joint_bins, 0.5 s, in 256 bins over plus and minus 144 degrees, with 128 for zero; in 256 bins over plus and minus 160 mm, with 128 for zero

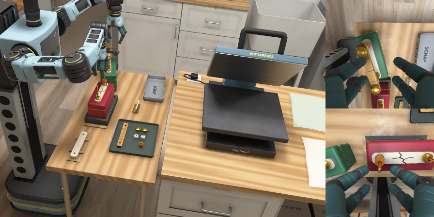R joints 102 15 -86 109 -77 93 5, 341 26 200, 0 0 -100, -1 -100 0, 33, tips 19 -25 131, 19 25 131, -19 25 131, -19 -25 131. L joints 111 74 -86 126 -70 106 55, 353 270 254, 0 0 -100, 100 0 0, 44, tips 19 30 131, 19 -30 131, -19 -30 131, -19 30 131. Torso joints 653. Base. Camera 736 -1334 1090, -4 79 -61, 99 12 9

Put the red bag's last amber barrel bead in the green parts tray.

125 128 125 129 124 125 129 76 128 128 128 128 128 128 128 128 128 128 128 128 128 128 128 128 128 128 128 100 128 128 128 128 128 128 128 128 128 128 128 128 128 128 128 128
